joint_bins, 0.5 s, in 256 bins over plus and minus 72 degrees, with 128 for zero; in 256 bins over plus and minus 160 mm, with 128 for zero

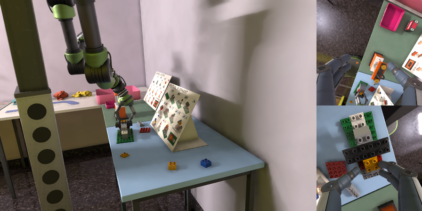R joints -62 11 70 -33 -85 -82, 319 145 90, -11 5 -99, -85 52 12, 42, tips 0 -30 146, 12 30 147, -12 29 147. L joints 66 12 115 36 -102 131, 325 612 368, 1 4 -100, 100 4 1, 84, tips 0 51 146, 12 -50 147, -12 -50 147. Torso joints 830. Base. Camera -111 -1032 492, 47 84 -26, 86 -50 -6

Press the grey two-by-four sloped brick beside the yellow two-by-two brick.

134 119 156 126 111 124 85 128 128 128 128 129 128 128 128 128 113 110 155 137 120 96 171 128 128 128 128 128 128 128 128 128 128 128 128 128
